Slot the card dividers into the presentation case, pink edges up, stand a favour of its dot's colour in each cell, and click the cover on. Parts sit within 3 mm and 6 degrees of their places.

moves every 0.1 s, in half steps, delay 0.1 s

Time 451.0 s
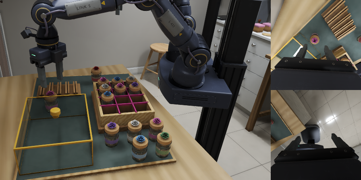C529 R482573586500600500506500600110e555507616 L434606439501600500551499586060e508531460

L497524500
L501518501
L503510503
hold
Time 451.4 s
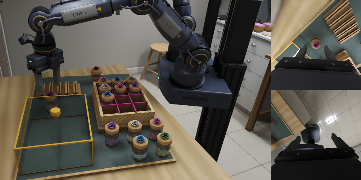C529 R482573586500600500506500600110e555507616 L432611439500600500551500586060e506533460

hold
hold
L504512501
L507528501
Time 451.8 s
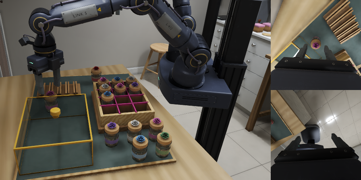C529 R482573586500600500506500600110e555507616 L432612439500600500551500586060e506533460

L506538500
L503540500499502501481
L503530500
L503516500
